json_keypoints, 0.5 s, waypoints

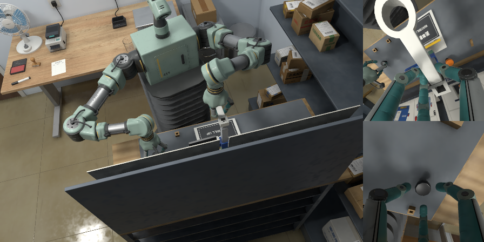R 376 -252 927, 0 0 -100, -38 -93 0, 58, tips 0 -37 146, 32 19 147, -32 18 146. L 481 36 1187, -1 1 -100, 20 98 0, 13, tips 0 34 146, 5 -2 147, -5 -2 147. Base. Camera 1103 -262 2137, -56 13 -82, 40 91 -12
{"right": {"points": [376.1, -252.3, 1047.2, 391.1, -216.2, 927.2, 361.6, -288.2, 927.1], "thumb": [0.0, -37.1, 146.5], "index": [31.7, 18.6, 146.9], "middle": [-32.0, 18.4, 146.5]}, "left": {"points": [482.8, 35.0, 1306.5, 484.4, 51.9, 1186.6, 477.7, 19.3, 1186.5], "thumb": [0.0, 33.7, 145.6], "index": [4.7, -1.8, 147.0], "middle": [-4.8, -1.8, 147.0]}, "base": [0.0, 0.0, 0.000]}

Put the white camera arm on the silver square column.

{"right": {"points": [375.9, -252.2, 1047.2, 390.9, -216.2, 927.3, 361.4, -288.1, 927.2], "index": [31.6, 18.5, 147.0], "middle": [-31.4, 18.0, 146.6]}, "left": {"points": [484.4, 35.4, 1291.8, 486.6, 62.9, 1171.8, 475.5, 9.2, 1171.8], "thumb": [0.0, 5.2, 132.9], "index": [-31.1, 18.3, 111.9], "middle": [31.0, 18.3, 112.0]}, "base": [0.1, 0.2, 0.000]}
